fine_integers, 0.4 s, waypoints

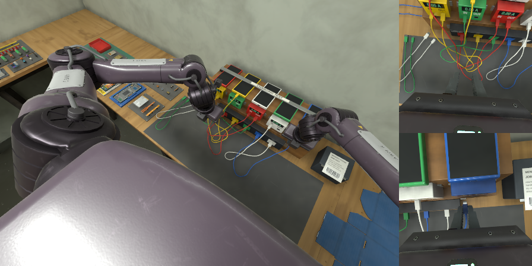R 628 -47 940, 34 0 -94, 0 -100 0, 11. L 466 273 1014, 34 1 -94, 0 -100 0, 28. Base. Camera 110 45 1586, 40 33 -86, 63 -78 0
62809,-4727,93951,-30927,26,-5385,1080,46604,27292,101435,-30898,-59,-5424,2830,0,0,0

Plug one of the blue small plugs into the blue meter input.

64102,-4681,93982,-30928,37,-5407,36,46633,27332,101440,-30899,-59,-5432,2830,1,6,-2
